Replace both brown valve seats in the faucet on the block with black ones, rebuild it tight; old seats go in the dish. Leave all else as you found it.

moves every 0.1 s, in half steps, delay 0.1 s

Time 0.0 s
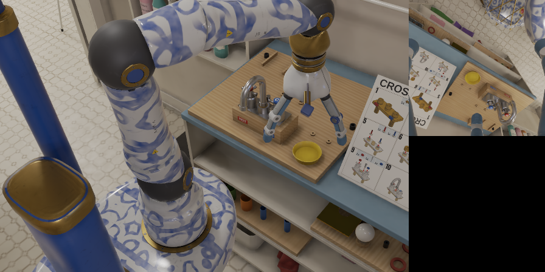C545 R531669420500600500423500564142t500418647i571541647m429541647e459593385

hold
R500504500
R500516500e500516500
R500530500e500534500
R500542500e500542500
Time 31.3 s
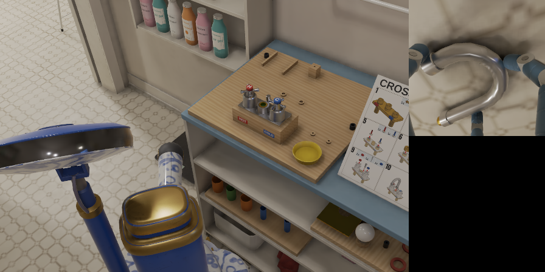C545 R420946546500600500495500400106t500431647i538522647m439537647e437805534

hold
Rt500520501
hold
R500500500
hold
hold
hold
Ri479489494m525482502
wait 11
Ri479490494m525481501
hold
hold
hold
hold
hold
hold
R498490500
R496474501
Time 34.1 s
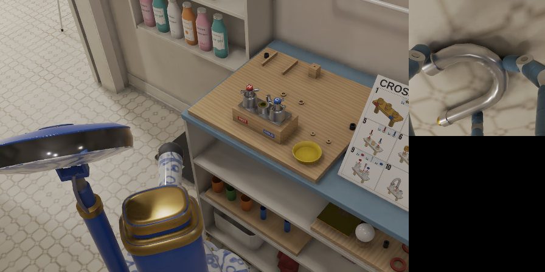C545 R420945546500600500496500400106t500431647i537522646m438536647e437804534

R494460503
R494456501
R494456501
R494458501
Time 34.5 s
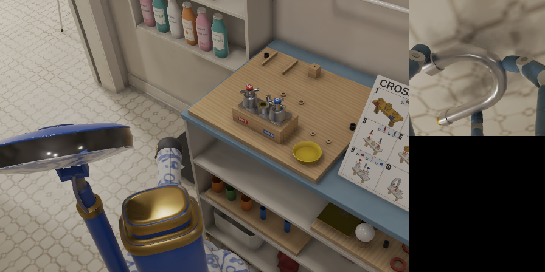C545 R418936546501600500496500400106t500431647i537522646m438536647e437795534

R496468501
hold
R498496500
hold
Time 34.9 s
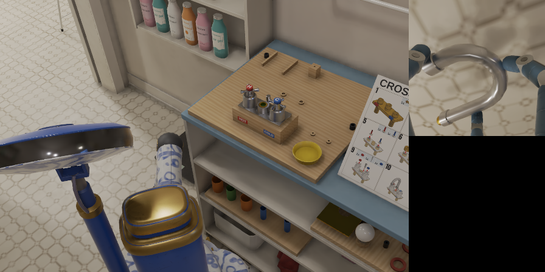C545 R418932546501600500496500400106t500431647i537522646m438536647e438792533

hold
R489478494500514500500
R473454488500528500500i480490495m526483502
R462432483500540500500
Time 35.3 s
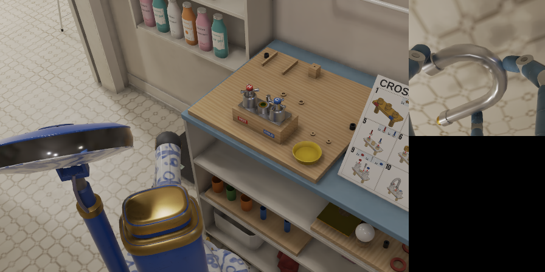C545 R415927545501600500485500401106t500431647i537522646m438536647e435787532

R454416480500552500500
R451408477498556500500
R451406477498558500500
R451404477498558500500
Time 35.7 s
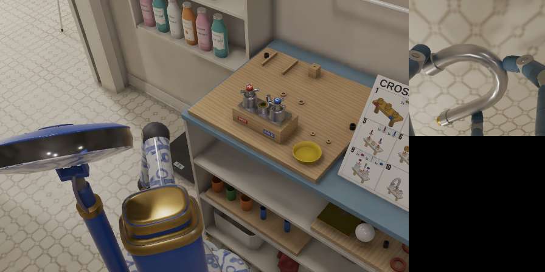C545 R405907541501600500446501416106t500431647i537522646m438536647e428768526

R452402479498558500500
R456402480498560500500e504428456
R458400480498562502500e507430452
R460400482498562502500e505432448
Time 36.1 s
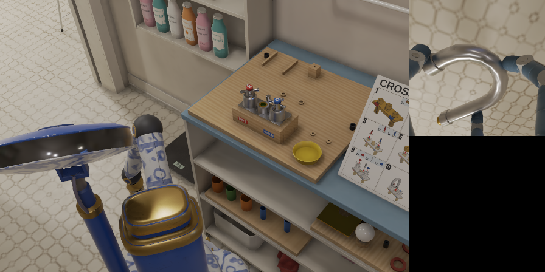C545 R395886536500600500414500449106t500431647i537522646m438536647e427751515

R462398485498562500500e504436444
R466398485498562500500e504440440
R468396485498562500500e505442436
R469394488498564500500e505446434
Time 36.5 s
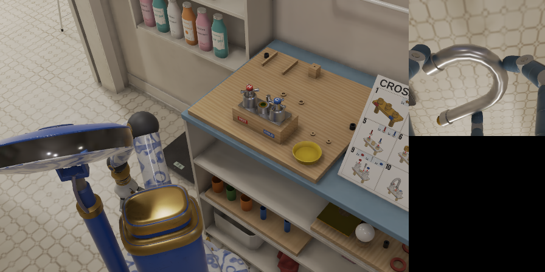C545 R387863532501600500400501494106t500431647i537522646m438536647e427737501

R471394490500564502500
R475394490500564502500
R479394491498564500500
R483392494498566500500
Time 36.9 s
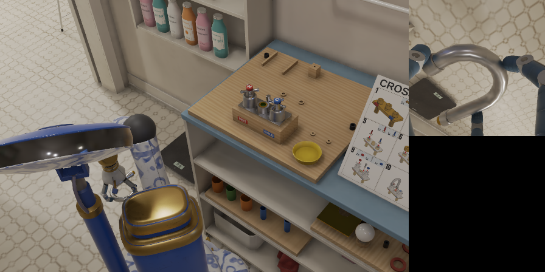C545 R382840530500600501410500543106t500431647i537522646m438536647e428727486

R486394496498564500500
R492410497498554500500
R496430499498542500500
R498460500500524500500
